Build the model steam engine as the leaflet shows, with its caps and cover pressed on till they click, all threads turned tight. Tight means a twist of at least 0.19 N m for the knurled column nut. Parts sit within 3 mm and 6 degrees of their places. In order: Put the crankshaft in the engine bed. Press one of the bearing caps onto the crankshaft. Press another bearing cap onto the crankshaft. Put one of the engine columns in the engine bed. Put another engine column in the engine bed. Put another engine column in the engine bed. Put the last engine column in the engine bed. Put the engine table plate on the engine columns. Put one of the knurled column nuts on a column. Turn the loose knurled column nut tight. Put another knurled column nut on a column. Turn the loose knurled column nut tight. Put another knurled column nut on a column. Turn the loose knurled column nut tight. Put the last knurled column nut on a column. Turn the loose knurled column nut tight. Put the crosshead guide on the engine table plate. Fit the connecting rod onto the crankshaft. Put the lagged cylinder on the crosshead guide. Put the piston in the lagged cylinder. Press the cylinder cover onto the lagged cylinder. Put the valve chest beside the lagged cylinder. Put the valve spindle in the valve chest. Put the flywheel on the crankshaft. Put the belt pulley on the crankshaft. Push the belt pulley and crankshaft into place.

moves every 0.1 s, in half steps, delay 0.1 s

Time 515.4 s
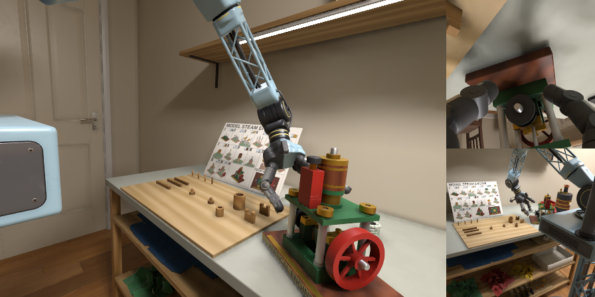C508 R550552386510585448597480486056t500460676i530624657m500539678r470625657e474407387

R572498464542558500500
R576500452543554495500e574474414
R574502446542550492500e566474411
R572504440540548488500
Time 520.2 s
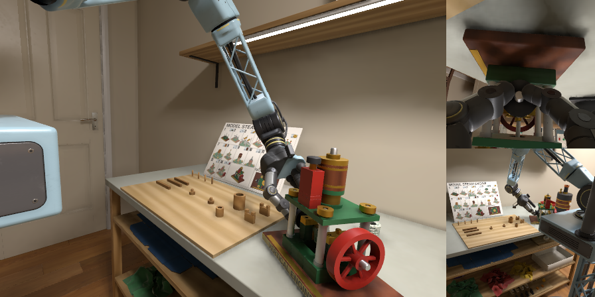C508 R546553375514571431597504524008t500480676i530606671m500512676r470601673e474412390

R497498499499500504500i500497501r500495502
R497498499499500504500
R497498499t500511496i500497501
R497498499i500495502
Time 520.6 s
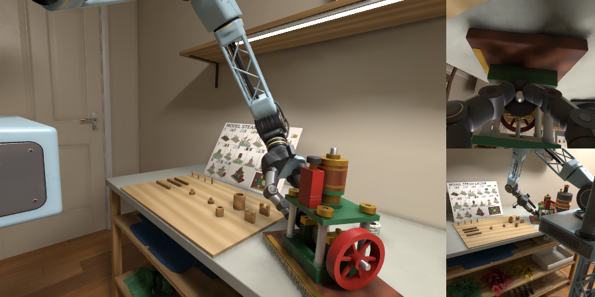C508 R546553375512571430597507523008t500481676i530601674m500512676r470595676e476412389

hold
Rt500510496i500495502
hold
hold
R497498499499500504500
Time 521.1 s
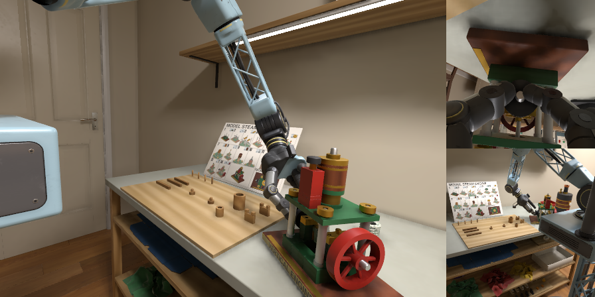C508 R546553375512571430597507523008t500482676i530595676m500513677r470595676e476412389

R499498498497500510500
R499498498496500512500
R500498500495500515500
R500498500495500517500
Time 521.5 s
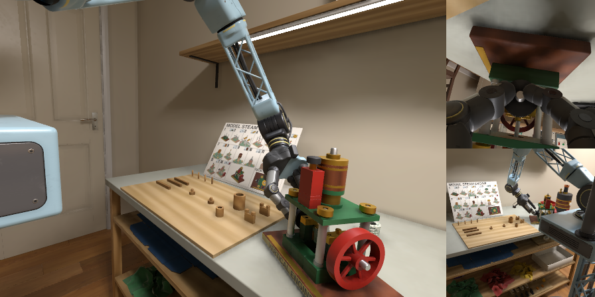C508 R546553375508570429596513523008t500482676i530595676m500513677r470595676e479413388

R499500498497500516500m500483493e531508487
R499500498496500514500
R499498498498500511500
R499498498498500507500
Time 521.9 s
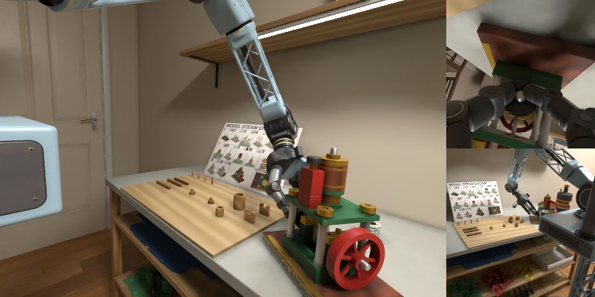C508 R546553375500569427594524523008t500482676i530595676m500513677r470595676e484415386

R499498498
hold
hold
R499498498499498503500
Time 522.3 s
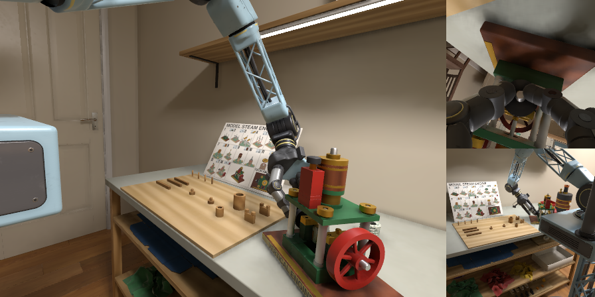C508 R546553375498568427594527522008t500482676i530595676m500513677r470595676e486416386

R499500498498498507500
R499500498497500510500
R500498500496500512500
R500500500497500510500
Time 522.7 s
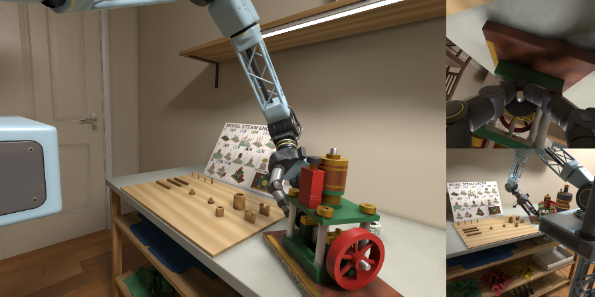C508 R546553375495568426592531523008t500482676i530596675m500513677r470595676e487417385

R499500498498500507500
hold
hold
R497498499499498503500
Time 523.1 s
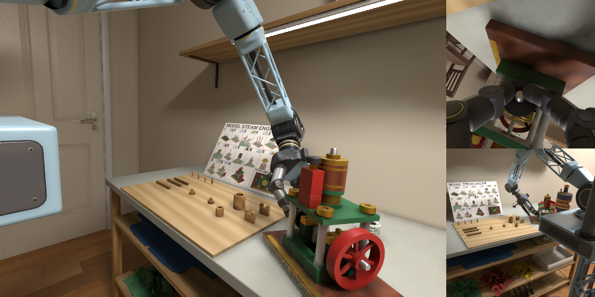C508 R546553375492566426591535522008t500481676i530599674m500512677r470595676e489418385

hold
Rt500505498i500498501m500492497
Rt500499500i500499500m500499500
Rm500501500
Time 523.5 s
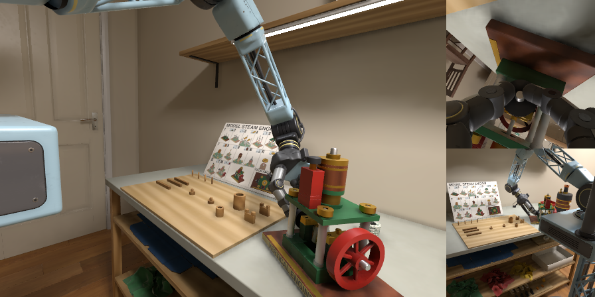C508 R546553375492566426591535522008t500481676i530599674m500513677r470595676e489418385

Rt500499500i500499501
R499500498t500498500i500499501m500500499
Rt500498500m500500499
Rt500496500m500503500
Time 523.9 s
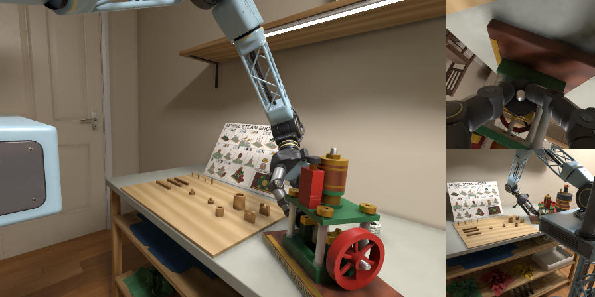C508 R546553375492566425591536522012t500480676i530601673m500515677r470595676e489419385

Ri500497501m500503500
Rm500504500
hold
Ri500496502
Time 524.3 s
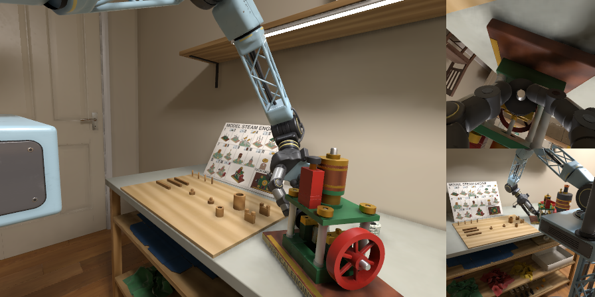C508 R546553375492566425591536522018t500476676i530600673m500518676r470595676e489419385

hold
hold
R495500515t500496500i500504498m500507501r500514493
R492498531503504501500t500493500i500513493m500513502r500520489
R494496543513512502500t500490500i500518489m500513501r500520488
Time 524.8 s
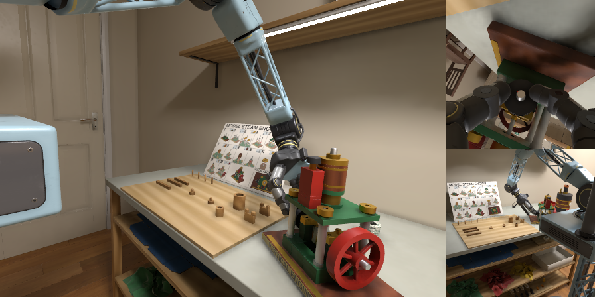C508 R546553377492566425591536522025t500474676i530602672m500522677r470602673e489419385

R500492542523522500500t500489500i500516489m500511501r500515489
R512486538533534497500t500488500i500512490m500510500r500511491
R523482534538546493500t500490500i500508494m500508500
R538478516536556489500
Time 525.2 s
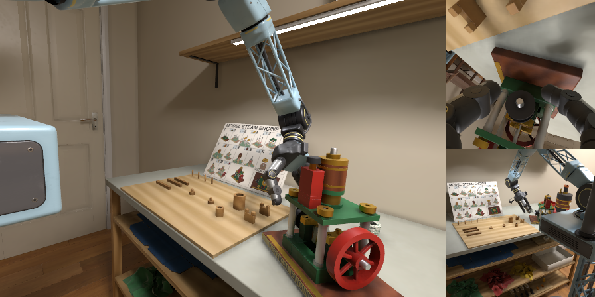C508 R546552386480578441594532511052t500462676i530621660m500537678r470621660e492416381

R551476499534562484500r500502498
R561480480533564480500
R570482469531564474500
R580492457529564468500
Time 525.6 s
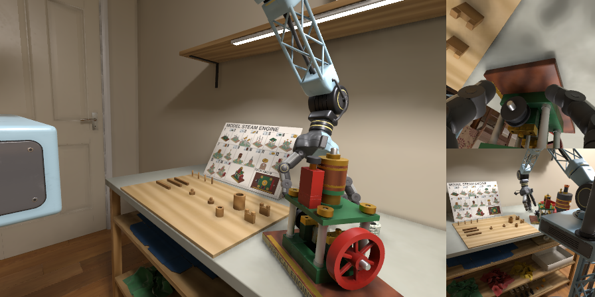C508 R557548386472592473594521475059t500458676i530624657m500540678r470624657e500407366

R586500450525564463500
R586506450517564464500
R581508454512560468500
R564510465508550474500
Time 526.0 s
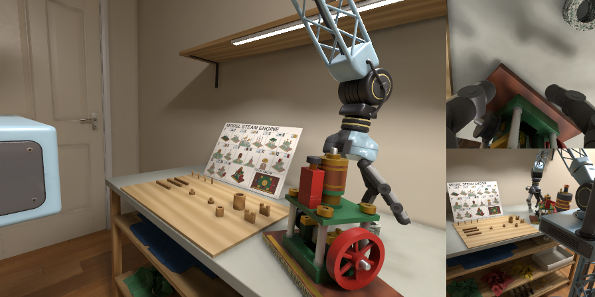C508 R575548377489599496577506436060t500458676i530624657m500540678r470624657e502399355

R545508471504536482500
R522504486500518489500
R509502495
hold
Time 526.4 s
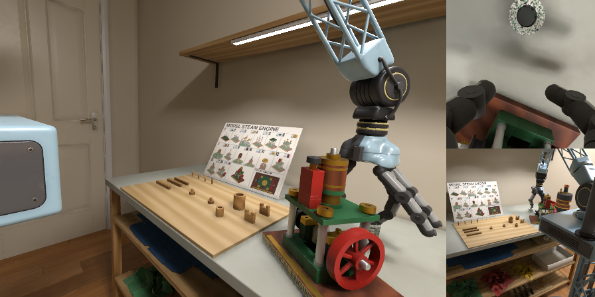C508 R583549372500600500561500421060t500458676i530624657m500540678r470624657e503399353

hold
R481500511496490506500t500502500m500498500
R457500524488476513500t500506500m500495500
R433502539480460520500t500509500m500491500
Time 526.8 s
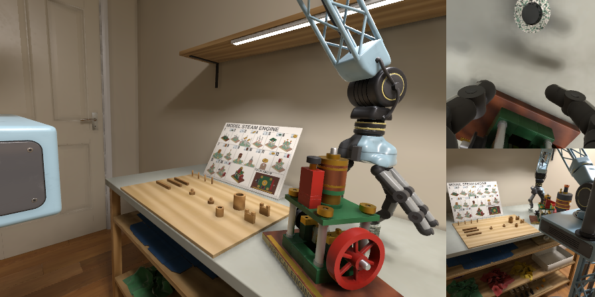C508 R581550373497600498565500424058t500458676i530624657m500540678r470624657e503399354

R415504547470450523500t500511500m500489500
R407508550464442523500t500512500m500489500
R407508548461436522500t500511500m500489500
R413508535461432516500t500510497i500498501m500486496r500498502
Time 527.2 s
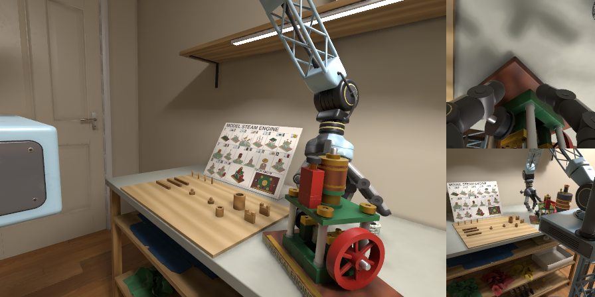C508 R563550383487595473589499455034t500470676i530624657m500527678r470624657e496403367

R421508524463432509500t500502500i500500499m500499500r500501500
R432508507463434505500t500502500i500501499m500500501
R447510489460438501500t500510497i500499501m500487496r500498502
R469510473461452499500t500501500i500501500m500500501r500499500
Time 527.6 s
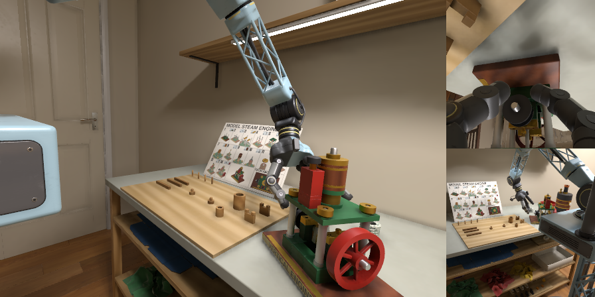C508 R548552385502584445600499502023t500476676i530624657m500522678r470625657e481407383

R488506466466466495500m500503501
R502504463480480497500r500502498
R505502466490492497500r500502499
R505500479
